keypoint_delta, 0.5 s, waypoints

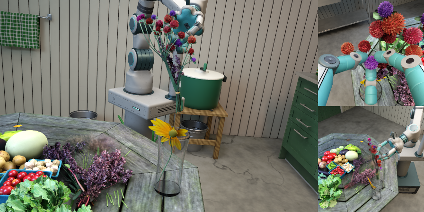R 73 99 940, -24 41 -88, -73 52 45, 17, tips 0 -17 179, 15 9 179, -17 10 179. Camera 1365, 3 32 95, 100 -10 0

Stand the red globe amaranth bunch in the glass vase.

R509503500503505503519487488t499507497i493497497m511492493
